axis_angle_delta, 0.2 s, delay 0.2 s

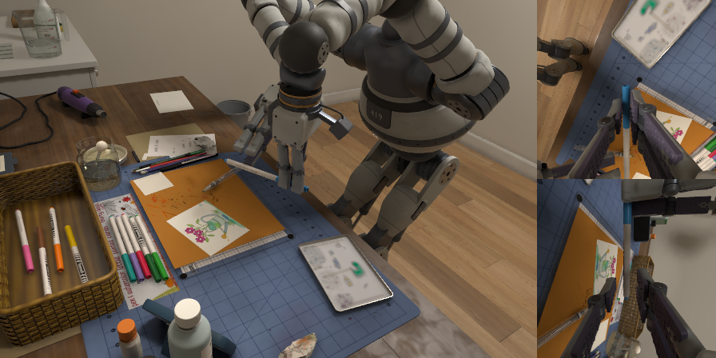R 525 102 117, 79 46 -42, 36 21 91, 28. L 498 215 117, -8 -5 -100, 86 50 -9, 9. Camera 844 672 497, -45 -70 -56, -86 51 6

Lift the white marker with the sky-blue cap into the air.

right position: 1.7 1.0 -0.9; rotation: 0.89 0.45 0.09 0.5
left position: 0.0 0.0 0.0; gripper: 0.0
